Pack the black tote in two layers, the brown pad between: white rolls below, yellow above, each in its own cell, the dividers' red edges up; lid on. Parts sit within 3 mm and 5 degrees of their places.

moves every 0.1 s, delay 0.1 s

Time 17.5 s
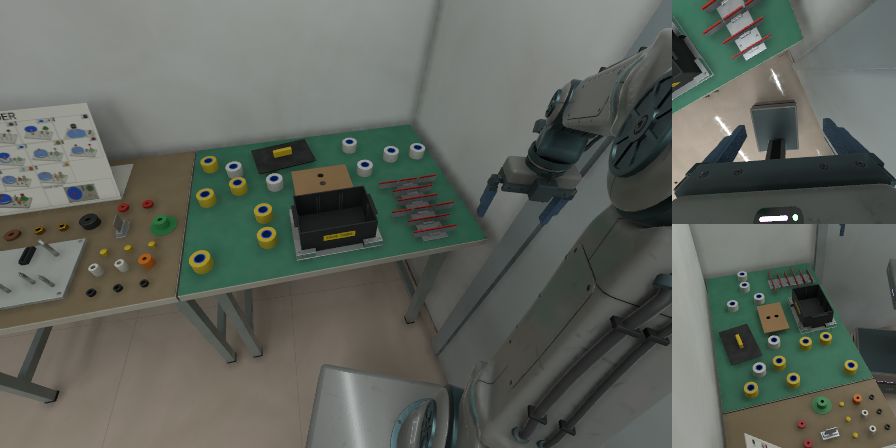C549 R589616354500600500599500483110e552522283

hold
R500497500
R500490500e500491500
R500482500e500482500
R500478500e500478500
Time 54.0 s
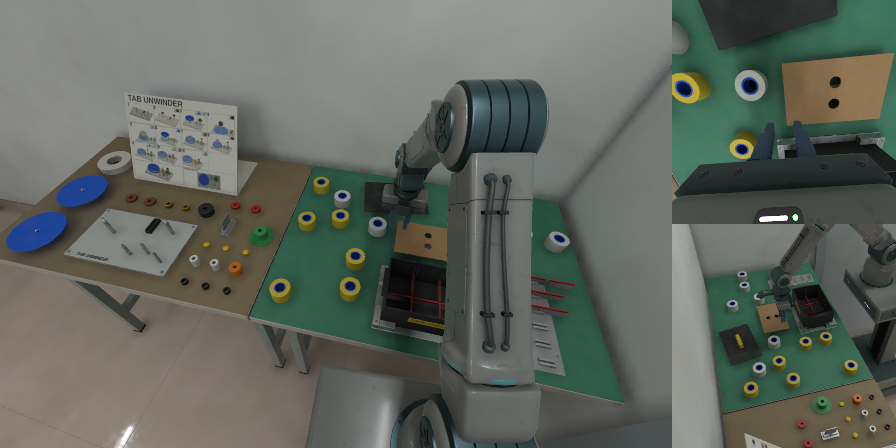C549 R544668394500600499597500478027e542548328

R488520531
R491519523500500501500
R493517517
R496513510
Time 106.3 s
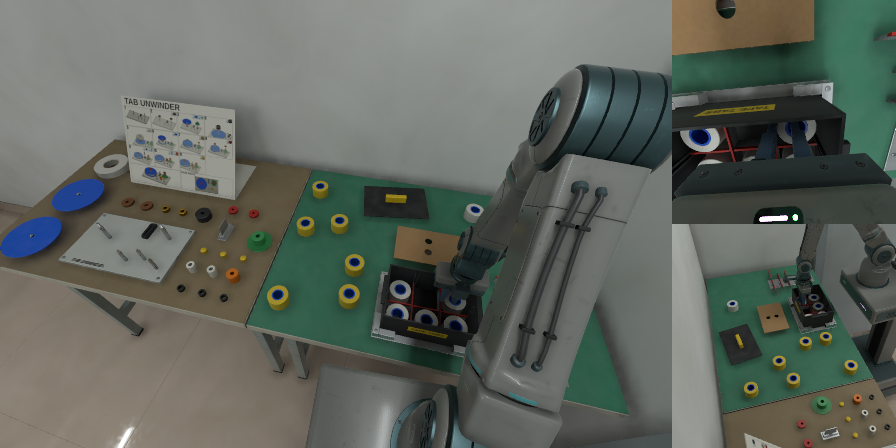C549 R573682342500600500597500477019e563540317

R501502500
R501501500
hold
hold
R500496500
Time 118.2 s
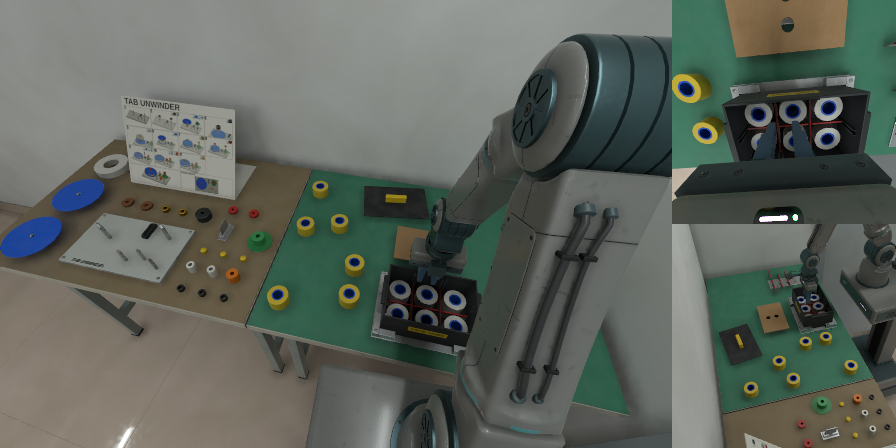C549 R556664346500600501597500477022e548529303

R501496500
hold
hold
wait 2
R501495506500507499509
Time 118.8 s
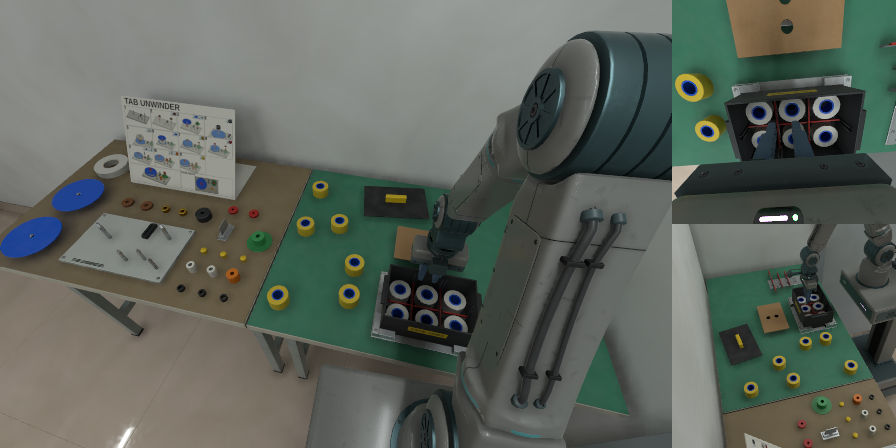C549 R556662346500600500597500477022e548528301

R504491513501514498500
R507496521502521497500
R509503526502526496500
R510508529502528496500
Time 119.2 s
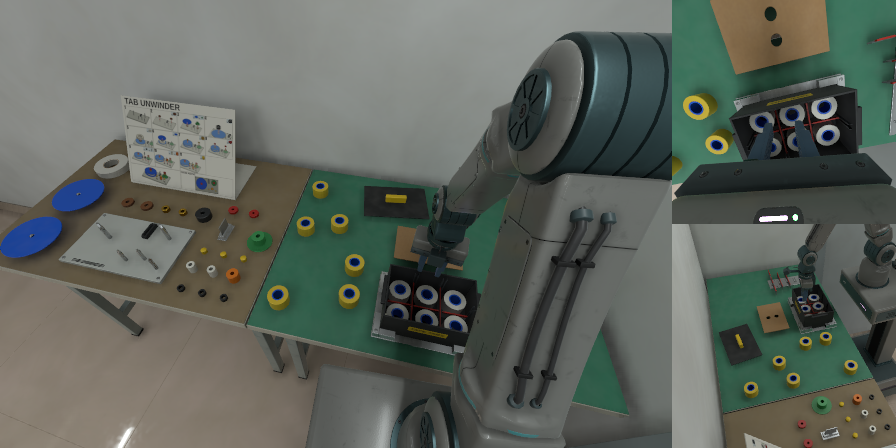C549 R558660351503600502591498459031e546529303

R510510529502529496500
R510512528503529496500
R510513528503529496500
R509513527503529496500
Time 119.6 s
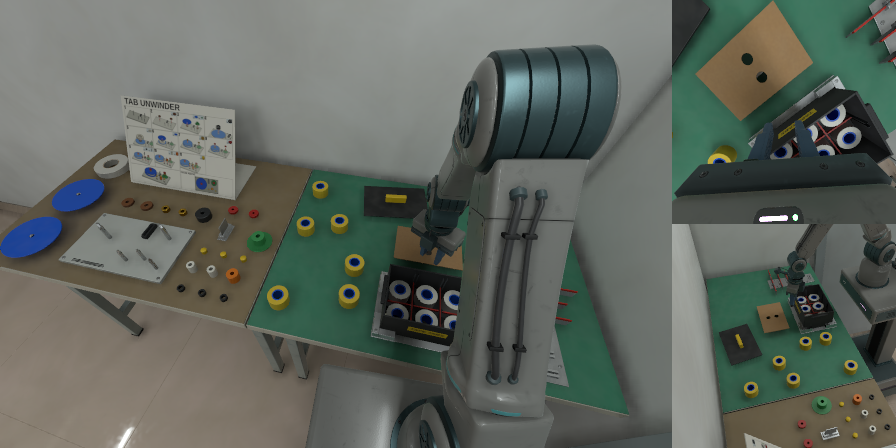C549 R562664364510600502566495425031e540535313

R509514526503529496500
R509514525503528496500
R509514524503527496500
R508514521502525497500
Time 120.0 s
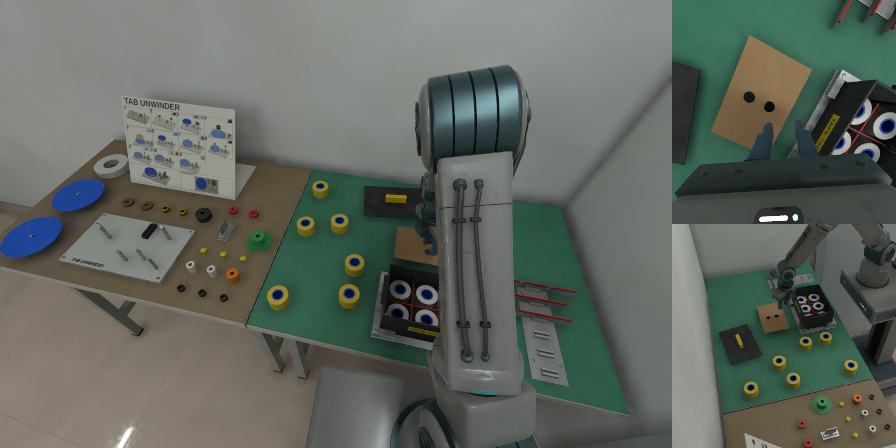C549 R566670375516599500527496404031e533545325

R507513519502522497500
R506512515502518497500
R504511512502515498500
R503510509501513499500
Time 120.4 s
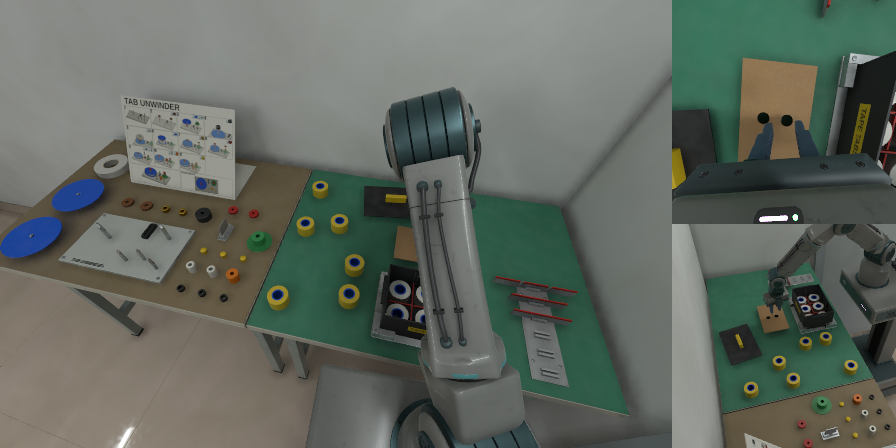C549 R569676383520598496493498400031e528555333

R503510507501510499500
R502509505501506499500
R501508503501503499500
R500504501
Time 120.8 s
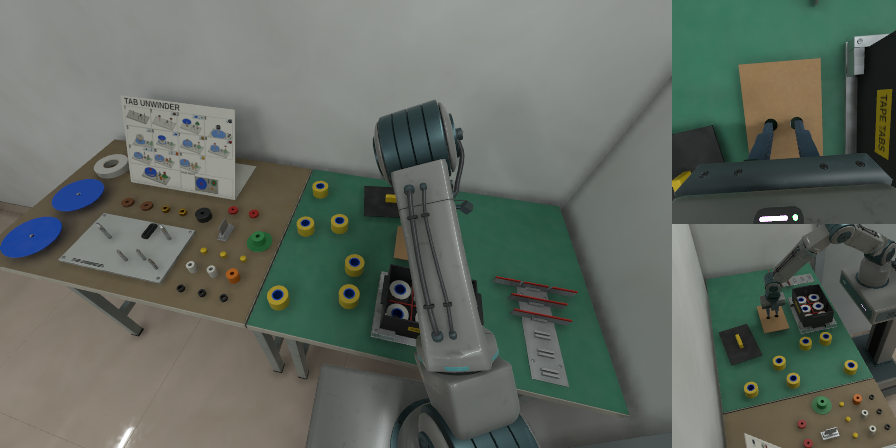C549 R570680387521598495478499402031e526560337

R500501500500500500500
hold
hold
hold
R500505499
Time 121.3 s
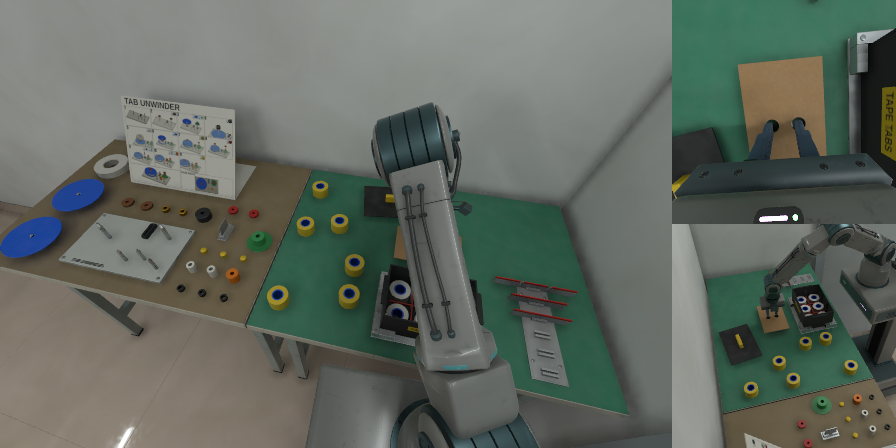C549 R570681387522598495477500403031e526561338

R501509498
R501509498
R500506500
R499503500
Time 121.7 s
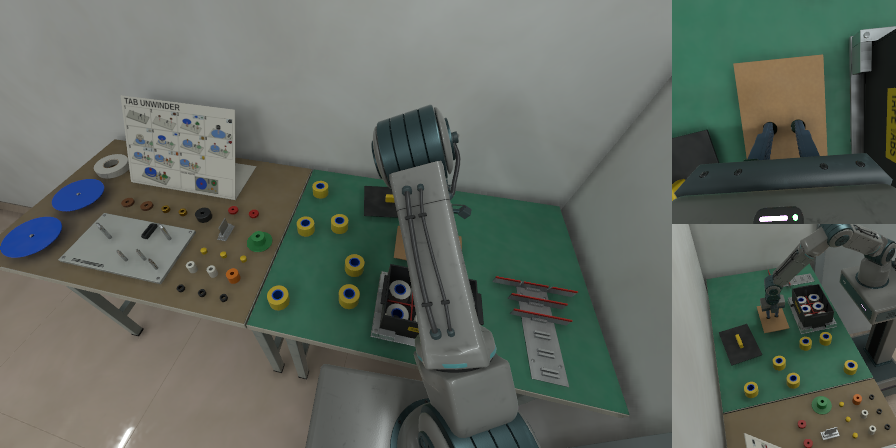C549 R571684386522598495477500403031e526563339

R498501500500500501500
R499501500501500506500
R500502500503500512500
R501502500504500514500
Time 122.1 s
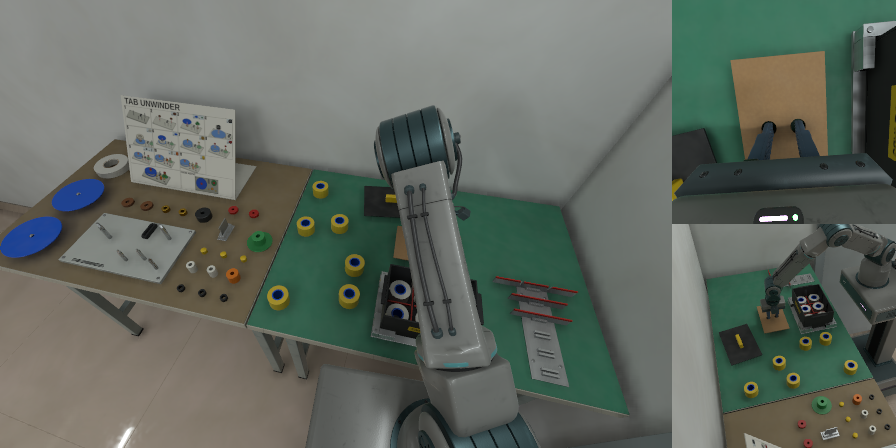C549 R570685386518598495477499403031e529563339

R501501500503500513500
R500501500502500509500
hold
hold
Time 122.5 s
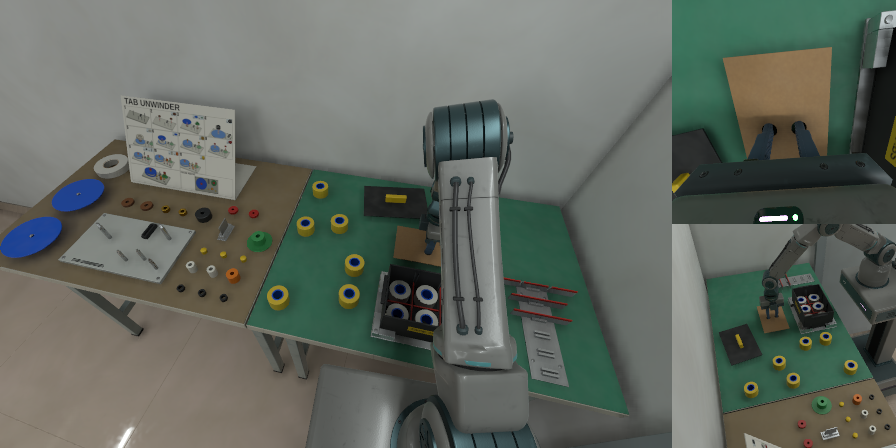C549 R570686387501600500477500403031e543559338

R499499500500500500497
hold
R501500500500500500497
hold
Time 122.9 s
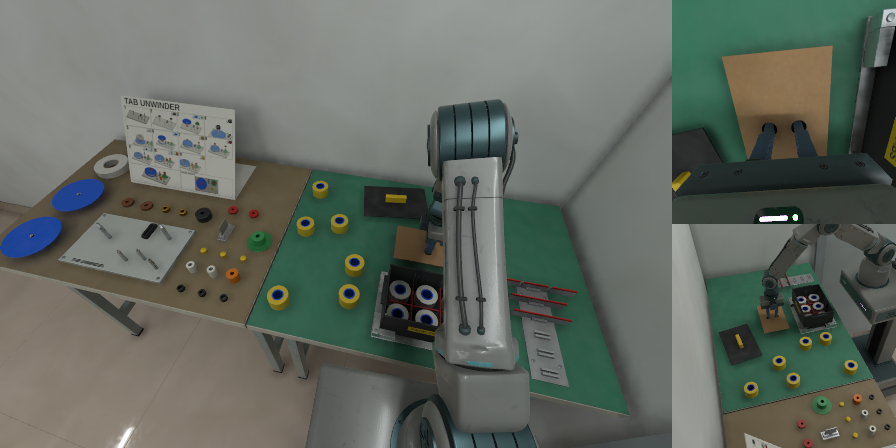C549 R570686387500600500477500403028e543559338

R500500500500500500497
hold
R500500500500500500497
hold
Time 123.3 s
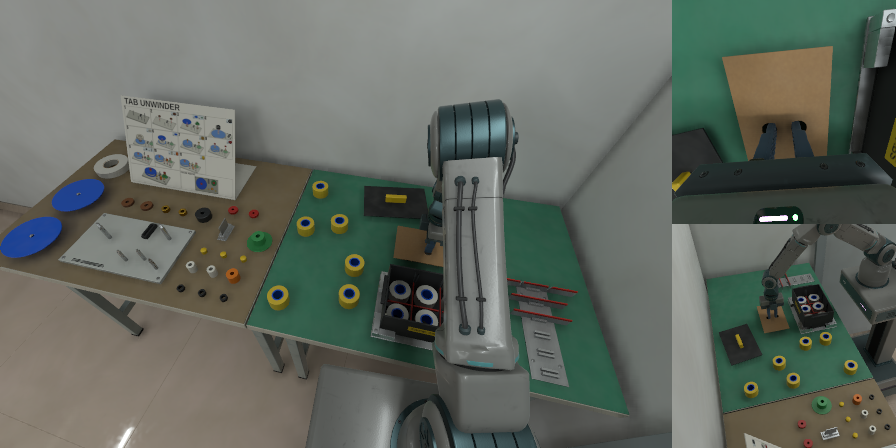C549 R570686387500600500477500403022e543559338

R500500500500500500497
hold
hold
R500500500500500500496
R500500500500500500508
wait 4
R500490499
R500479498
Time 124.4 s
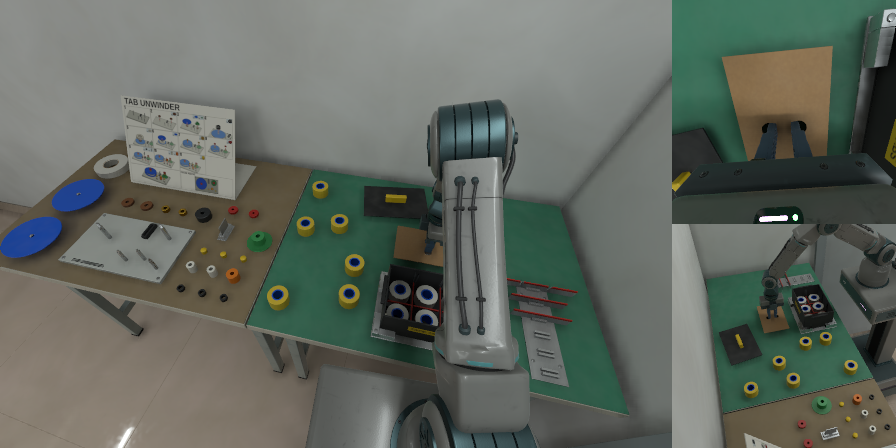C549 R570686387500600500477500403020e543559338

R498468492
R497462485
R493462470
R490466456
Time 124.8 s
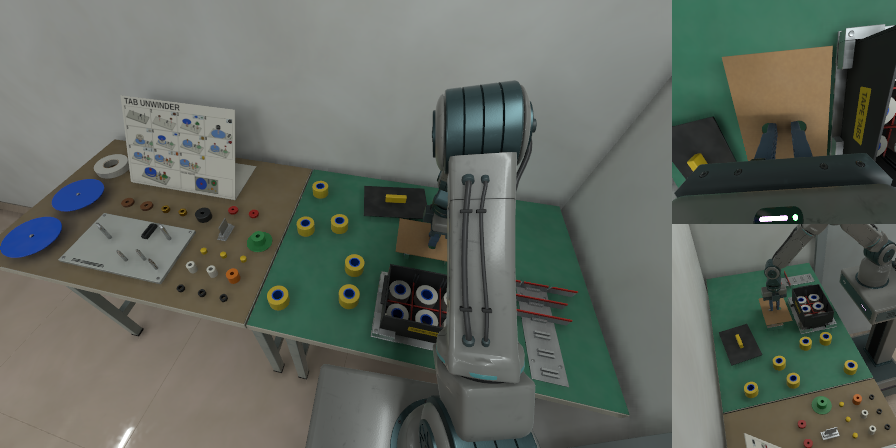C549 R569672382500600500477500403020e541550331

R488476447
R487485443
R487493445
R489497450
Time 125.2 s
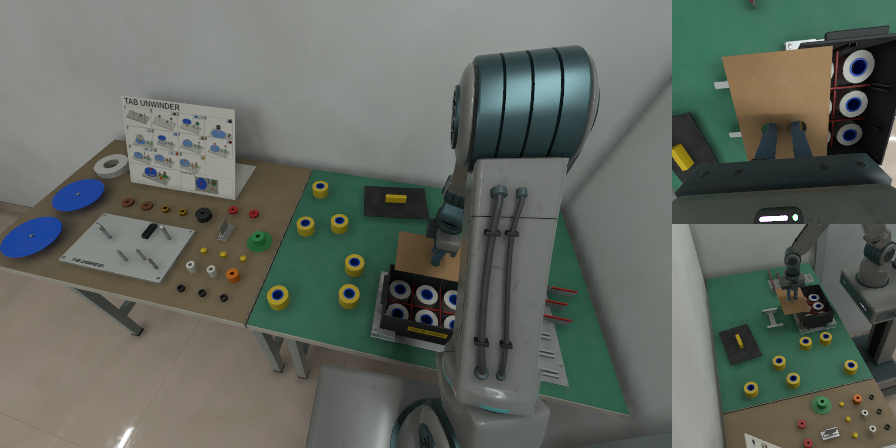C549 R563662359500600501477501403020e539535313

R491501457
R492503463
R493507471
R495510480
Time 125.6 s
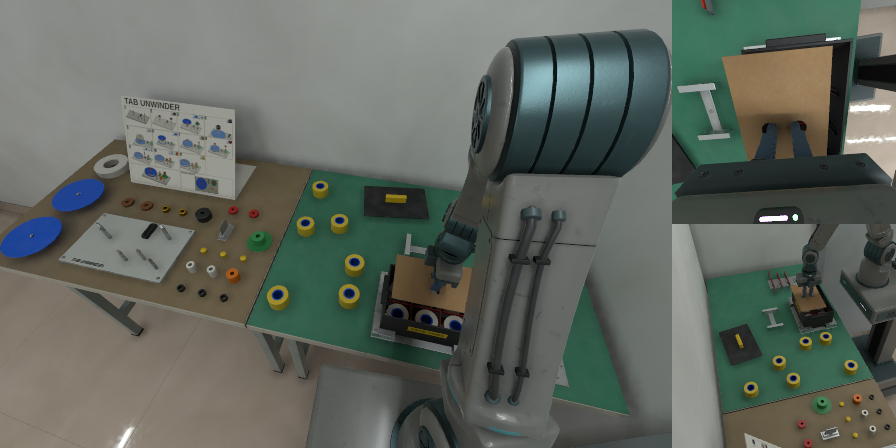C549 R559663341500600500477500403020e539529302

R498510489
R499508495
R499505498
R500502500
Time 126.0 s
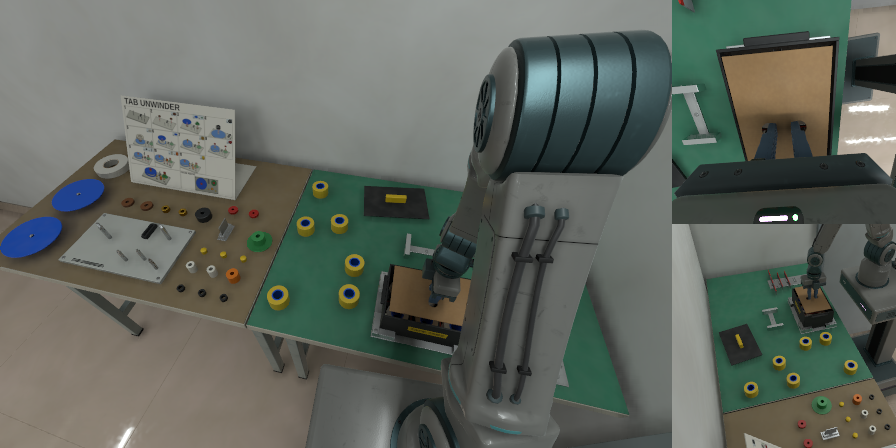C549 R558667336500600500477500403020e540529303

hold
hold
hold
R500505499
R500510499
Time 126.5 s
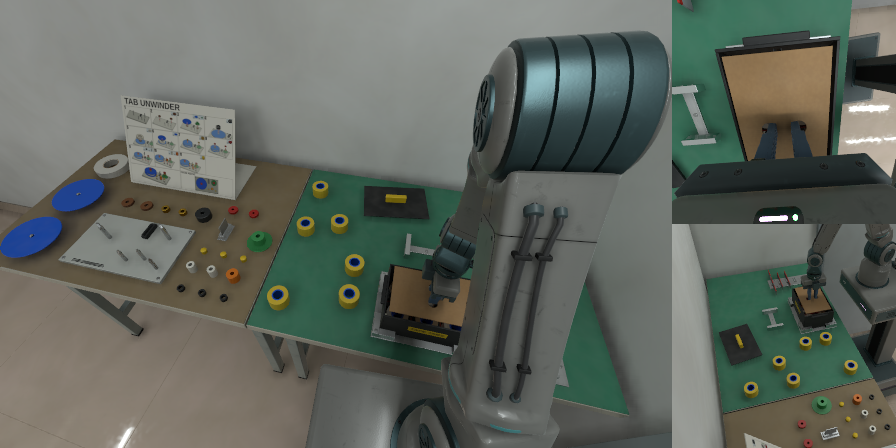C549 R558667337500600500477500403020e540529304

R500515499500500499500
R500518500
R500518500
R500516500
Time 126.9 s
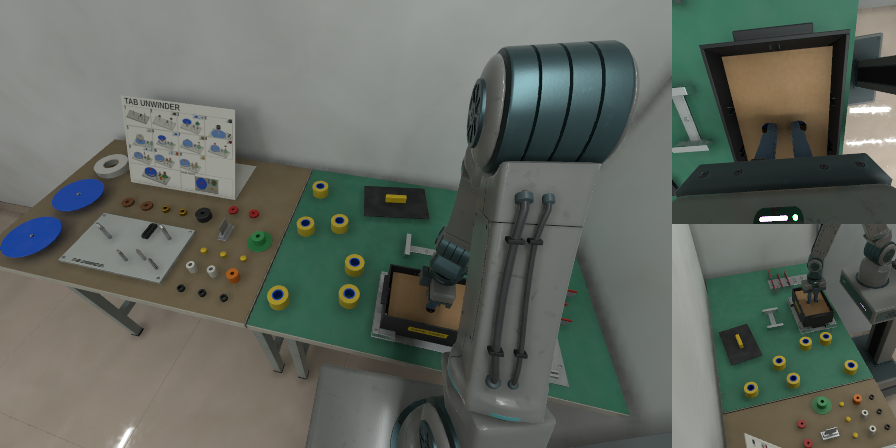C549 R558674336501600500477500403020e542533309

R500514500
R500511500
R500508500
R500505500
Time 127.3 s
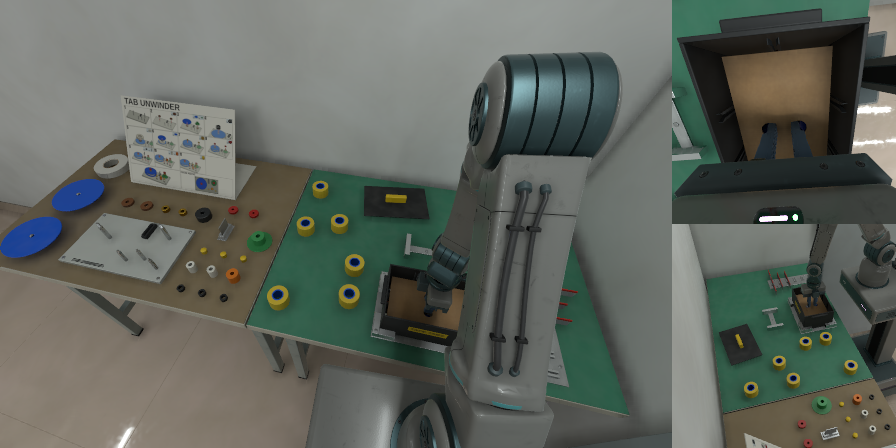C549 R558680336501600500477500403020e545536315

R500503500
hold
hold
hold
R500499500500500500510
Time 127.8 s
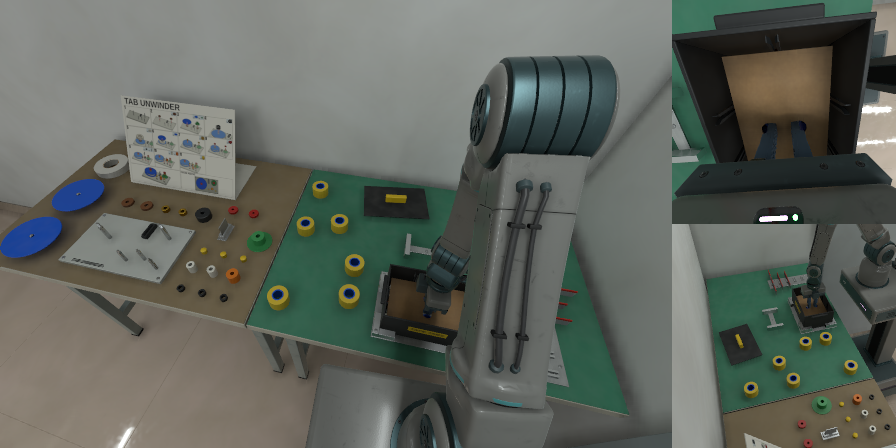C549 R558681336501600500477500403020e546538317

R500499500500500500506
hold
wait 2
R500499500
R501493500500500500504
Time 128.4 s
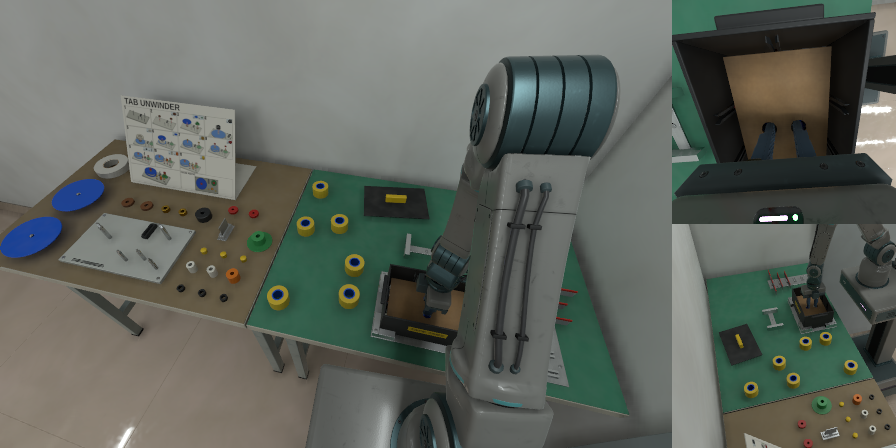C549 R558681336501600500477500403026e546537317

R501485500
R502474500
R504464501
R512457503
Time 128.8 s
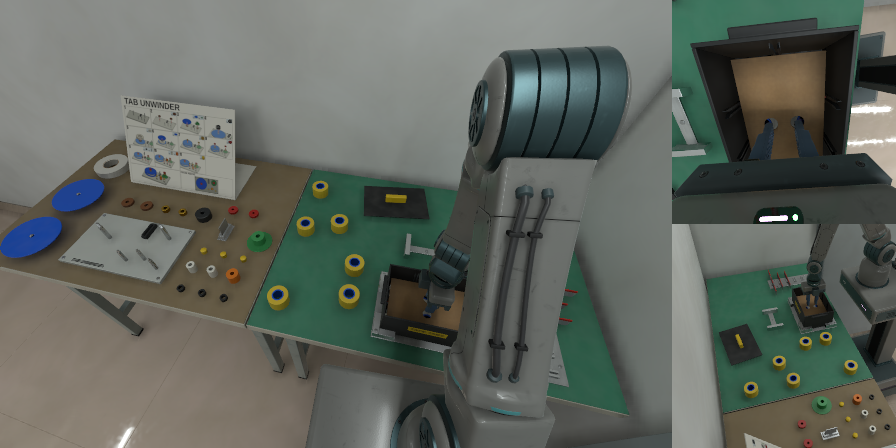C549 R559674336501600500477500403030e542533310

R522453505
R536460508
R549475511
R557493514
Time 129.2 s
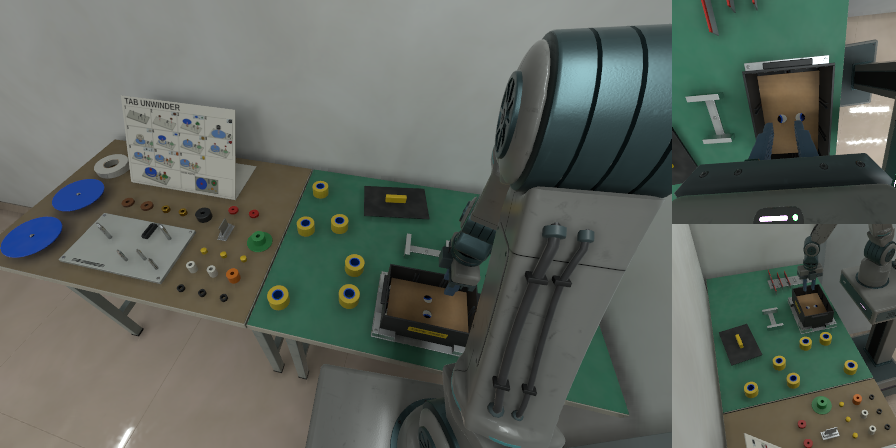C549 R568656339500600501477501403030e541525295

R559508515
R559516514500500500500
R558518513
R558518513
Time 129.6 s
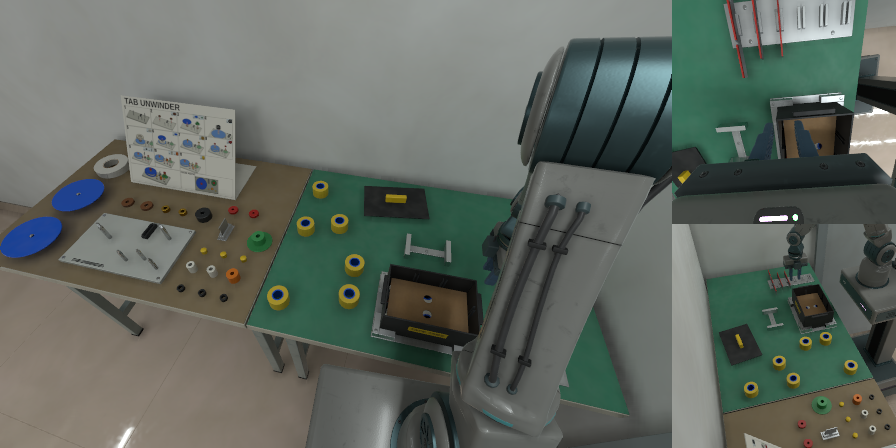C549 R593657344500600500477500403030e552531306

R557518513
R553518513
R548518512
R542517510
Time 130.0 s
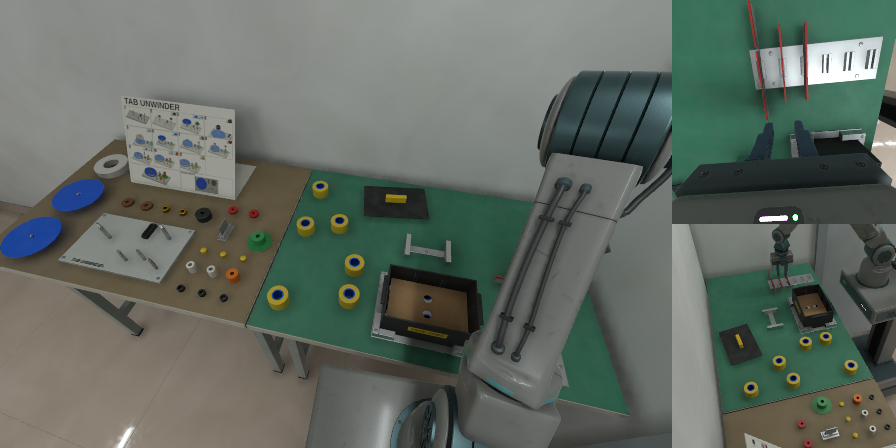C549 R617665350500600500477500403030e567542317

R535516508
R527515507
R521515505
R514513503
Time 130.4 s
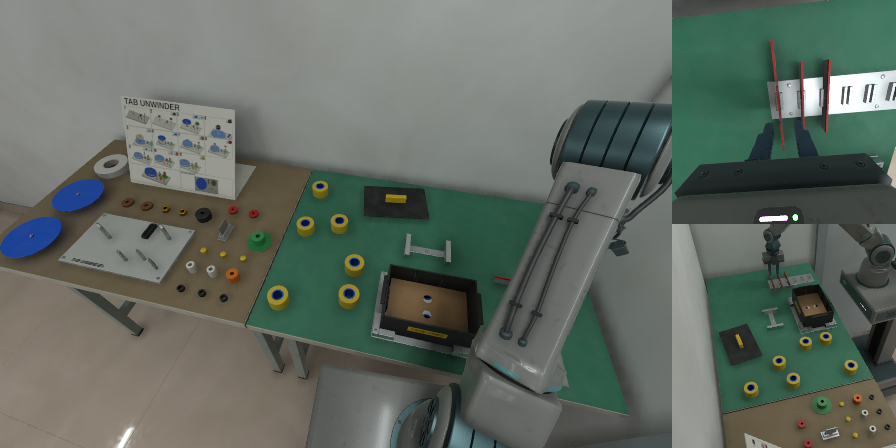C549 R633672354500600500477500403030e578552323

R508510502
R503507501
hold
hold
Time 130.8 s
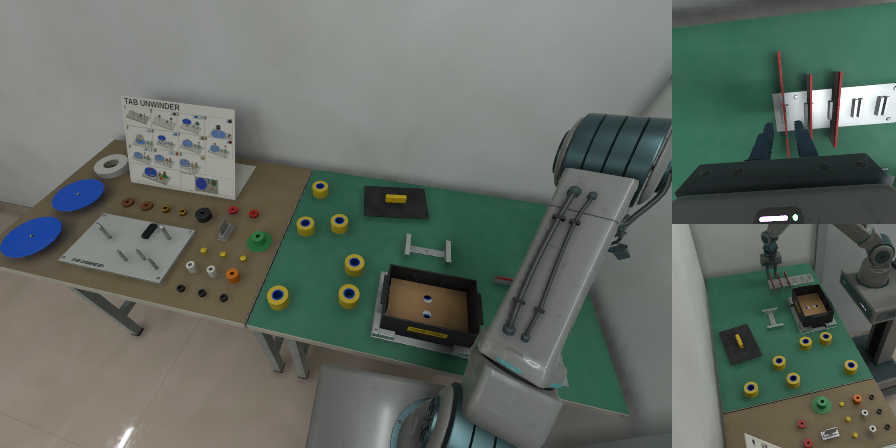C549 R637677355500600500477500403030e582556325

hold
R499500500500500501500
hold
hold
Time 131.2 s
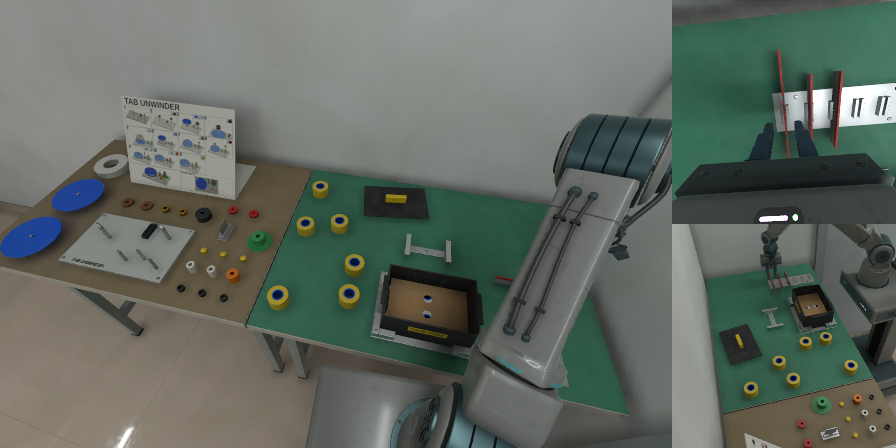C549 R637677355499600500477500403030e582556325

R500504499500500499500
R499509498
R499511499
R500511500
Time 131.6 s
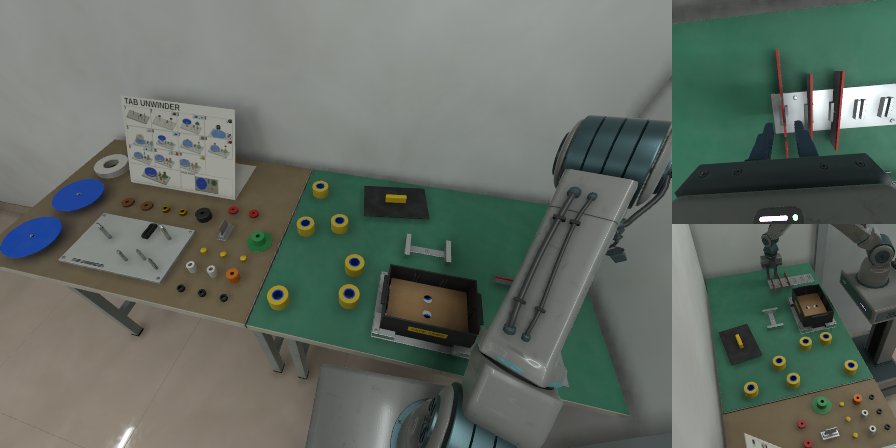C549 R636679354500600500477500403030e582557325

R501511500
R500511499
R500511500
R500511500
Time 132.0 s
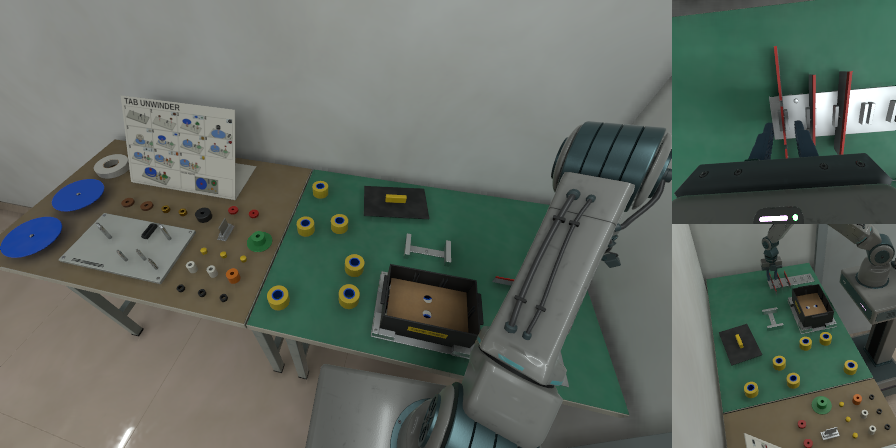C549 R636684354500600500477500403030e584560327

R500508500
R500505500
hold
hold
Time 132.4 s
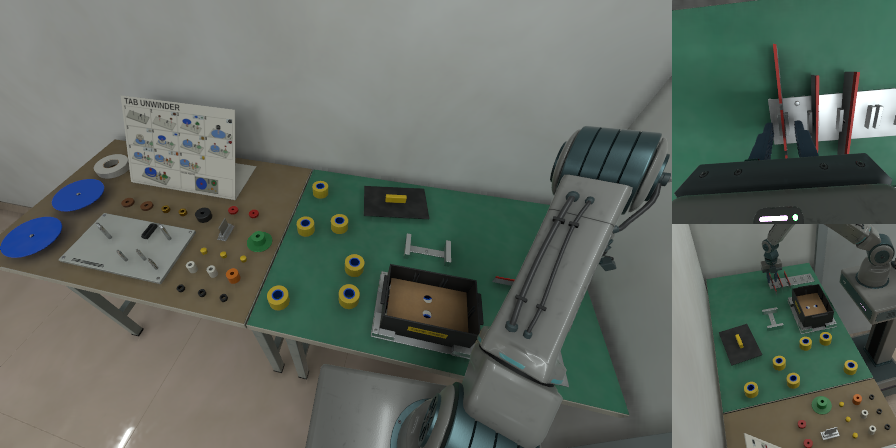C549 R637687354500600500477500403030e585562328

R500500500500500500471
hold
hold
hold
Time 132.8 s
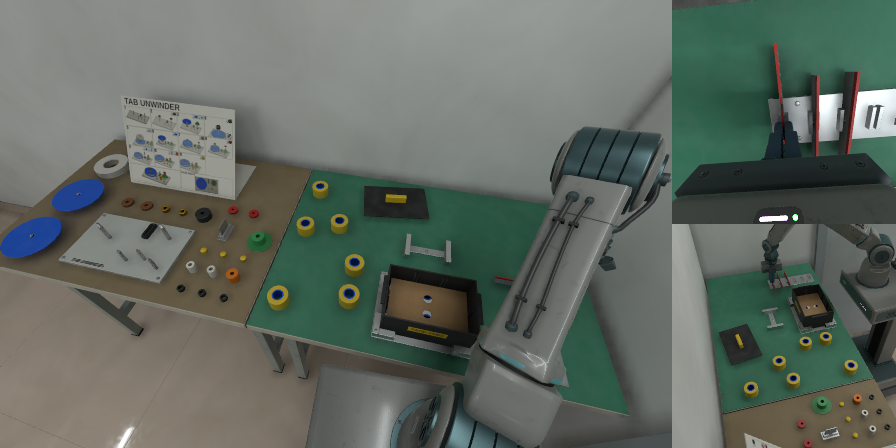C549 R637687354500600500477500403002e585562328

hold
hold
R500491500
R499480500
R497470499500501500500
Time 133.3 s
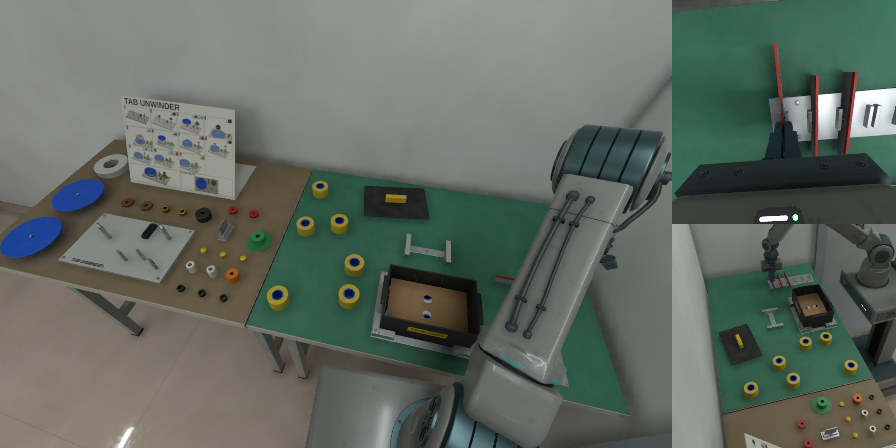C549 R637685354500600500477500403002e585562327

R493463498
R482459495500502500500
R469459492500503500500
R458465489500503500500
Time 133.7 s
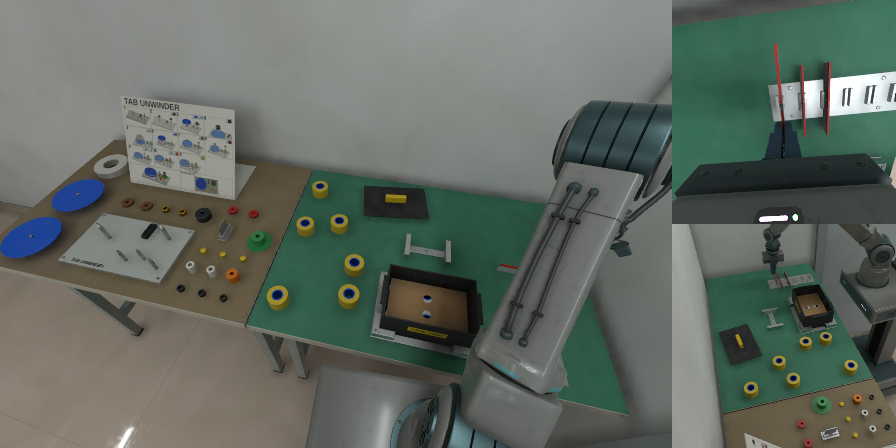C549 R631669353501600501475501403002e577551322

R450474488499503501500
R446482487499503501500
R444487487499503500500
R444489487500503500500
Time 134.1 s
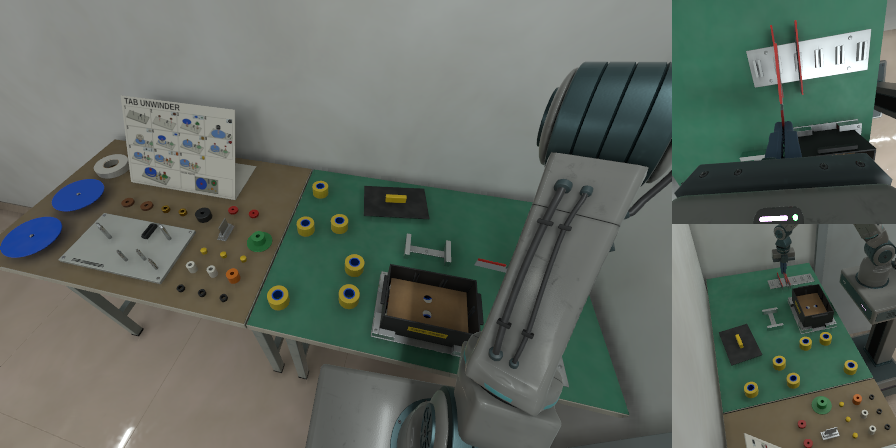C549 R609658347500600500470501404002e562537313

R444490486500503501500
R445491486500503501500
R446491487499503500500
R451493488499502500500
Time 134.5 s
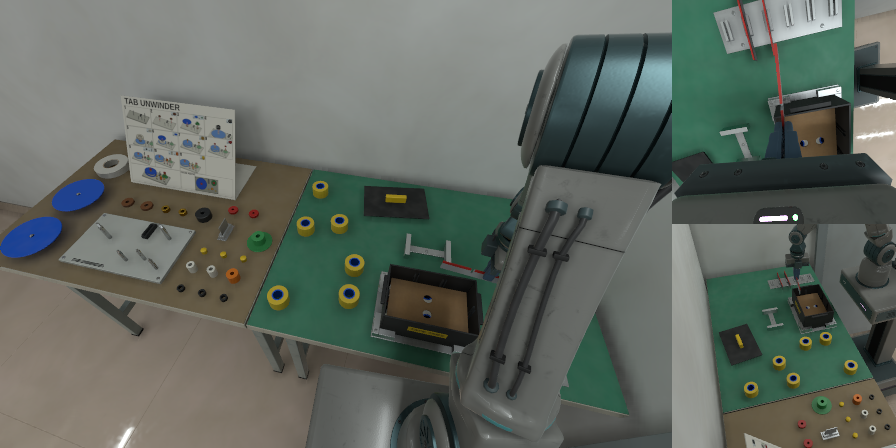C549 R585654342500600501466501406002e548528302

R456495490500502500500
R462499491500502501500
R467501492
R475505494500501501500
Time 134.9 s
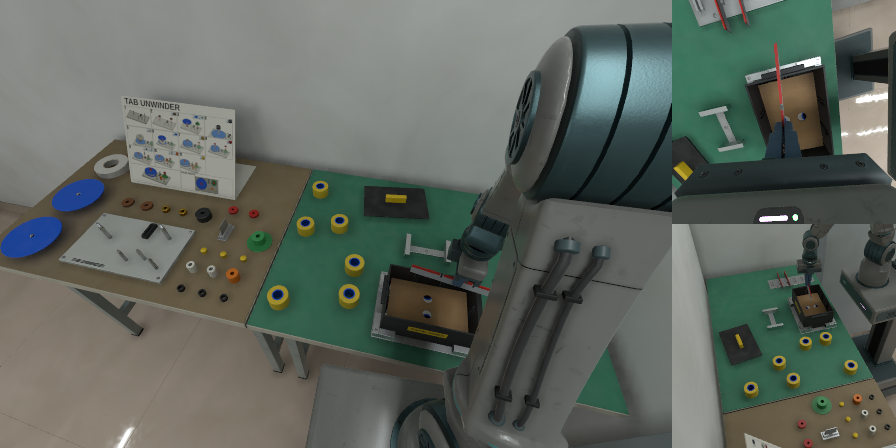C549 R567653337500600500463500407002e541524292

R482508496500501500500
R489509498
R495507499
R499504499
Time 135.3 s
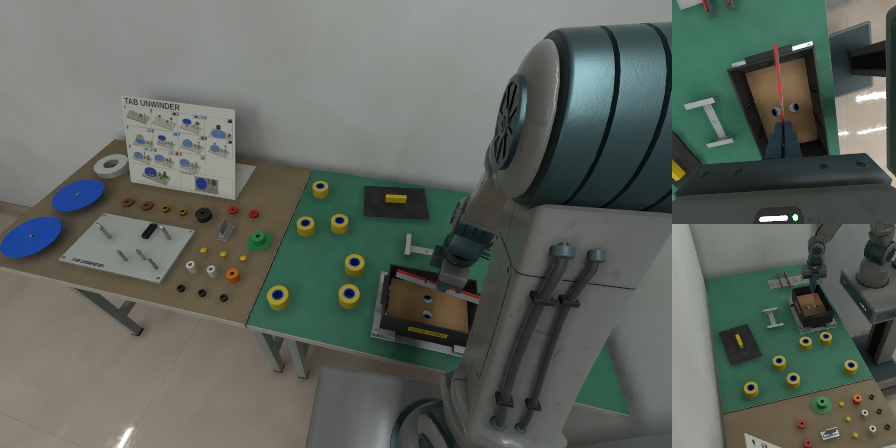C549 R560656336500600500462500407002e538524291

hold
hold
hold
hold
R497506502
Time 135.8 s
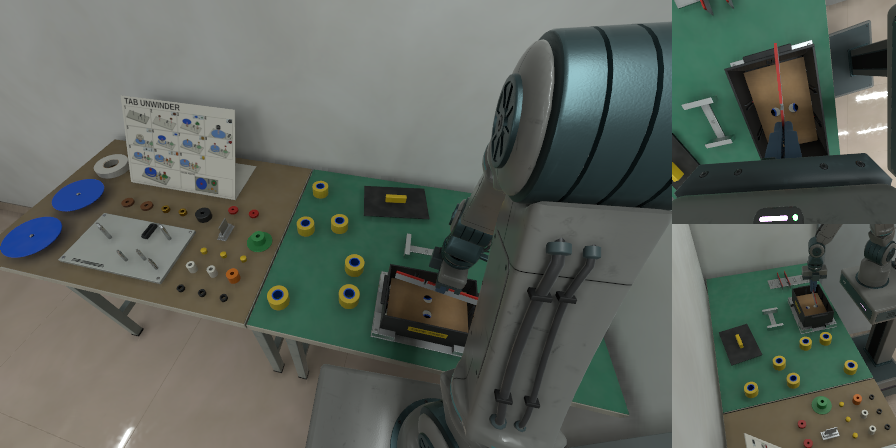C549 R560656336500600500462500407002e538524292

R494512503
R495515502
R497514500500501501500
R499513499
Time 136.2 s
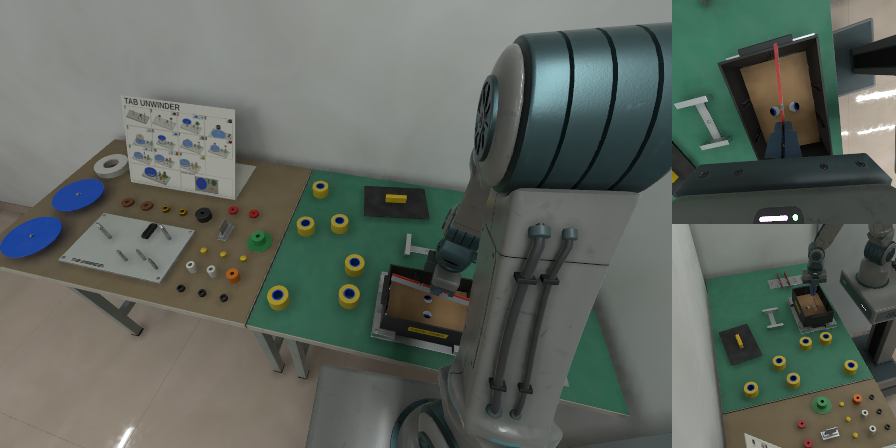C549 R558661336500600500462500407002e537526297

R500511500500499500500
R500507501500495500500
R500503501500492500500
R500501500500490500500
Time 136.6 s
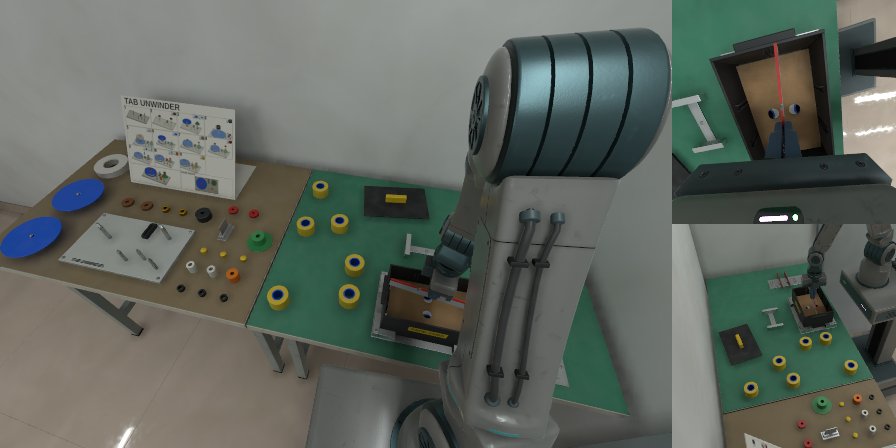C549 R558665336500600500466500406002e538528302

R500501499500490500500
R500502499500494500500
R500504500
R500508500
